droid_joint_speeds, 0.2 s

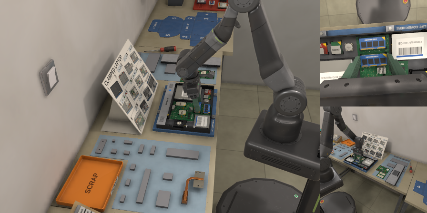R joints -15 36 104 -1 55 -4, 420 23 849, -24 -8 -97, -33 94 0, 62. Torso joints 416. Base. Camera -28 1139 1744, 40 -69 -60, -87 -48 -2

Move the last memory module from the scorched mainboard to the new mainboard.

[0.00, 0.03, 0.01, 0.00, -0.03, 0.00, 0.52, 0.000, 0.000, 0.000, 0.00]
